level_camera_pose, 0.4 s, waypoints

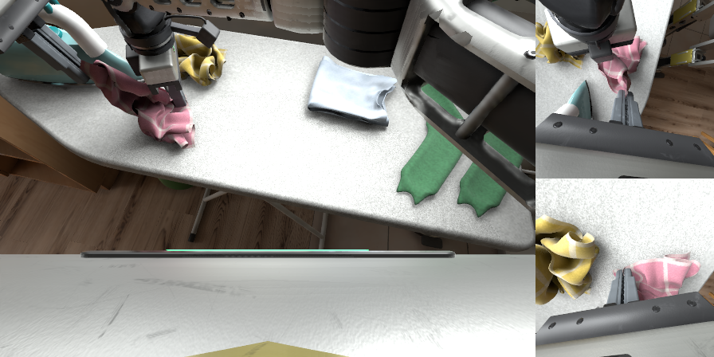R -169 382 338, -1 100 0, 23 0 -97, 2. L -275 276 294, 34 94 -6, -20 1 -98, 2. Base. Head 0 66. Camera 1274, 0 91 41, 100 0 0
R458595335499600500523500403002 L431569324534594494480501402002 B500500500 E500500

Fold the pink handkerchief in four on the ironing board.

R462589333497600500516501401000 L432567325530595494480501402002
